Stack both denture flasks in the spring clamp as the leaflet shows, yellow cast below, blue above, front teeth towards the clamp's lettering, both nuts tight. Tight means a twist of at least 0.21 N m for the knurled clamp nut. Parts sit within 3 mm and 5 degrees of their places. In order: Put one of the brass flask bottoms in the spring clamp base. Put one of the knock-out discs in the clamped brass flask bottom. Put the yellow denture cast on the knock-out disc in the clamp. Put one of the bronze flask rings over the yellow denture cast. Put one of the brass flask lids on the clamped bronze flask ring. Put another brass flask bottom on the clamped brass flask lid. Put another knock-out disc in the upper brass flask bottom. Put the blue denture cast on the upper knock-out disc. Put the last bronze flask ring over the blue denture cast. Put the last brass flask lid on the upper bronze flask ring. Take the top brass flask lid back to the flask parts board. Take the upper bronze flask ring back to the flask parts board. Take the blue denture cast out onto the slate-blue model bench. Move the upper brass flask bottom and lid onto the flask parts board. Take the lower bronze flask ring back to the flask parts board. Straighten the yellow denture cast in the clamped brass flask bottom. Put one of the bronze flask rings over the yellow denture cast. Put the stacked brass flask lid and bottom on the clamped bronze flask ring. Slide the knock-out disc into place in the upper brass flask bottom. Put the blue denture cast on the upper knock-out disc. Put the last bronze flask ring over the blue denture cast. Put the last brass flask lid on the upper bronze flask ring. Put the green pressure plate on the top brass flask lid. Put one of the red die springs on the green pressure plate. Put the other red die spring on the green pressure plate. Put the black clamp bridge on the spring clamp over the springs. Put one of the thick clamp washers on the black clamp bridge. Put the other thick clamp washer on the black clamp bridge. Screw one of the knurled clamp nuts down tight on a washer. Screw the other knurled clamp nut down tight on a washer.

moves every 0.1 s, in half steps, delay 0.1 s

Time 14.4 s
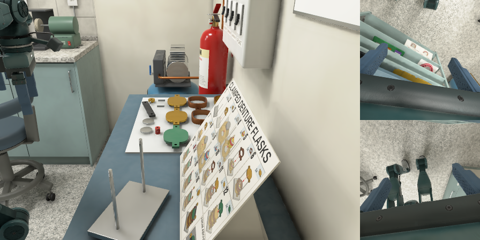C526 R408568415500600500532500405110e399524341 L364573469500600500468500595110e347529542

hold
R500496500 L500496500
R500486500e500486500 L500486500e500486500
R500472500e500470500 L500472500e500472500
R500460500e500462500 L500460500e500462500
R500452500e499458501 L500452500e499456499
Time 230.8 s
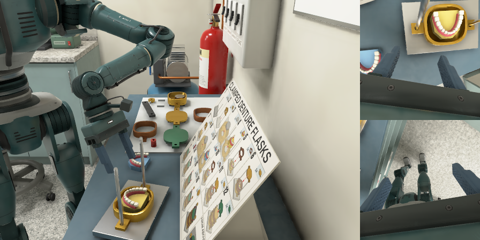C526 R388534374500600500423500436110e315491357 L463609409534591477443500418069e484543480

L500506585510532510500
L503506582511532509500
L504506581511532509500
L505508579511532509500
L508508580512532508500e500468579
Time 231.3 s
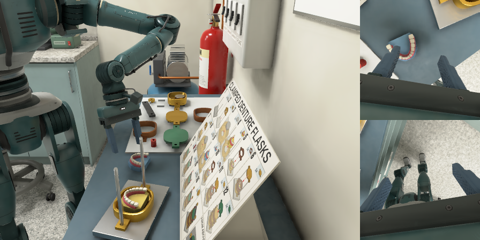C526 R388534374500600500423500436110e315491357 L463610433517596478420500440069e489537505

L510508581512532508500e494466573
L511508582512532508500
R500500500 L512508584513532505500
L512508587514532503500
L511508591514532503500
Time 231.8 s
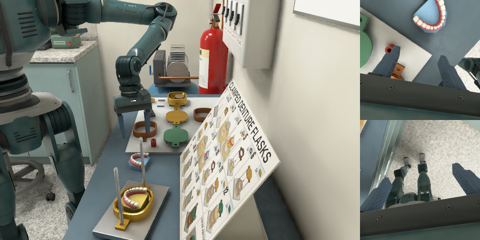C526 R388534374500600500423500436110e315491357 L466612456505599486405500467069e486529527

L512510595514532503500
L513510600513532502500
L511508594511528500500
L507506581510522499500
L502504558507514499500
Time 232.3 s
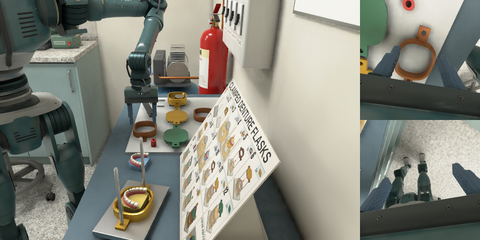C526 R388534374500600500423500436110e315491357 L468614482500600497400500495069e477522547

L500502535503506500500
L499500517501502501500
L498500504
hold
hold
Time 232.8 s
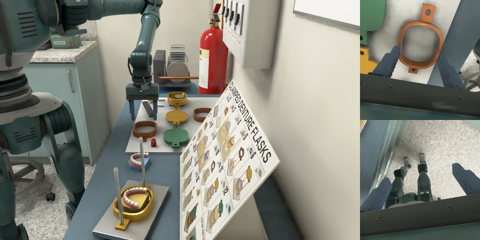C526 R388535374500600500423500436110e315491357 L468615489500600500400500500069e472519553

L501506499501500499533
L503512500501502499500
L501518501
L501524499
L501528499
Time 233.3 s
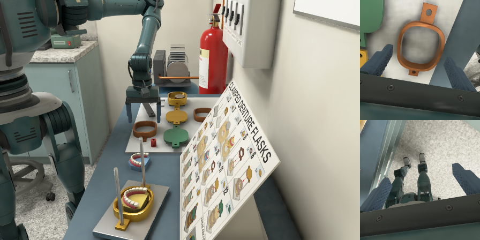C526 R388535374500600500423500436110e315491357 L469618489500600500400500501097e473520551

L500528500
L500522500
L500516500
hold
L500504500
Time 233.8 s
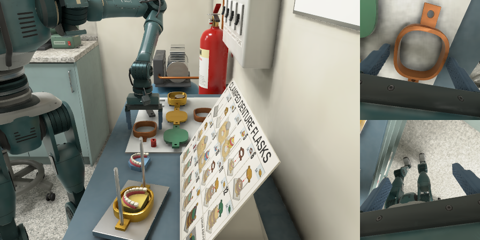C526 R388535374500600500423500436110e315491357 L469624489500600500400500501102e476522548

hold
L500500500
L500498500500500500460
L500498500500500500460
L500500500500500500460
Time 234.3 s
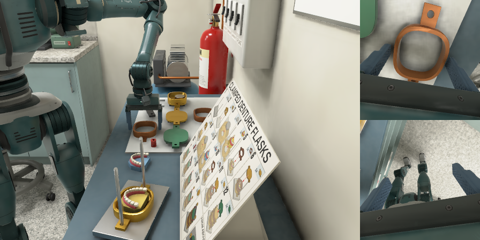C526 R388535374500600500423500436110e315491357 L469624489500600500400500501095e476522548

L501500499500500500460
L501500499500500500490
L501500499500500500490
L500498500500500500490
L500488500
L499470496
L499446479500502500500
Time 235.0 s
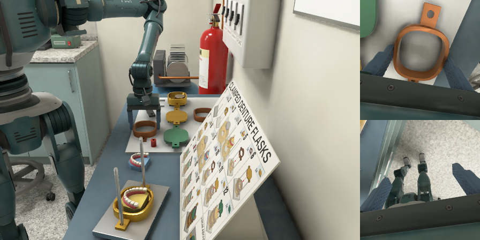C526 R388535374500600500423500436110e315491357 L469623489500600500400500501088e476522548

L500428462500504500500
L502424441500506500500
L501428425501506501500
L500434415500506503500
L502438411499508501500e542502428
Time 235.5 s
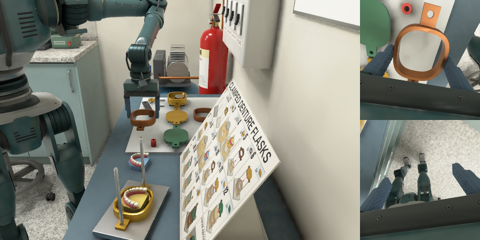C526 R388534374500600500423500436110e315491357 L469606476500600501400500505087e478522545

L503442410500508500500e540502417
L505446405500508500500e537500414
L499452405500508503500e532494408
L502452402499508501500
L502454402499508501500
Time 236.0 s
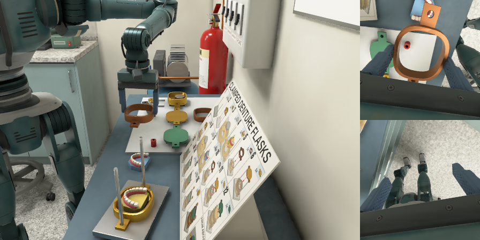C526 R388534374500600500423500436110e315491357 L470591450498600501401498512087e489522522

L504456401499508501500
L504460398499508501500
L502462400499508501500
L502464397499508501500
L502470397500506500500
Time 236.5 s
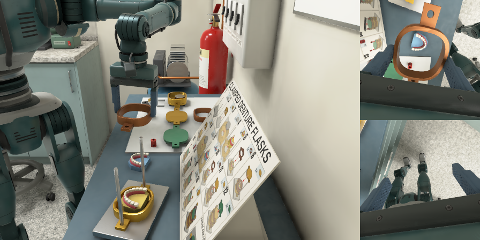C526 R388535374500600500423500436110e315491357 L471580422496600501402496520087e491520495

L503476394499506501500
L504482395499506501500
L504498404499506501500
L502512417
L503522448499502499500
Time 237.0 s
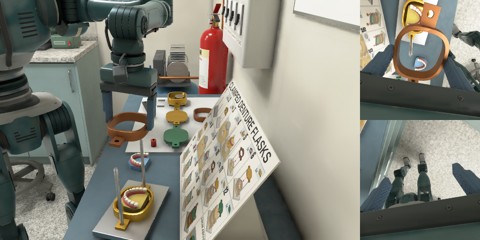C526 R388535374500600500423500436110e315491357 L472575394494600502404494526087e484519467

L504524477499502499500
L503516494
hold
hold
hold
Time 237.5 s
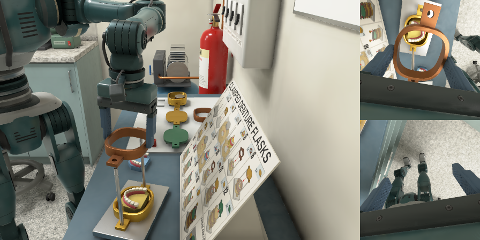C526 R388535374500600500423500436110e315491357 L473580386495600501404495527087e480521461

L501498501
L503500500500500497500
L501504499
L499506499
L500508500
L500508500
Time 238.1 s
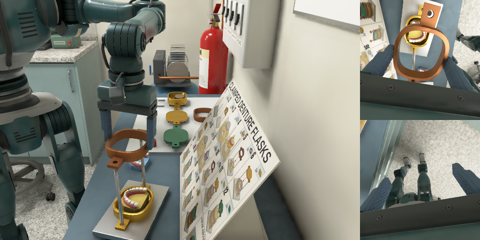C526 R388535374500600500423500436110e315491357 L473581386496600501404496527087e480522460

L500508500
L500508500
L500510500
L500514500
L501516501
